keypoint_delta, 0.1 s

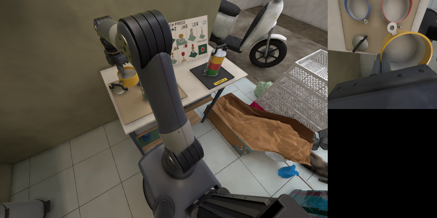R -228 460 531, 0 100 0, 80 -1 -60, 2. Base. Camera 718, 0 84 54, 100 0 0

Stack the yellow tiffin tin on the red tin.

R532490525507501499496501501 B500500500
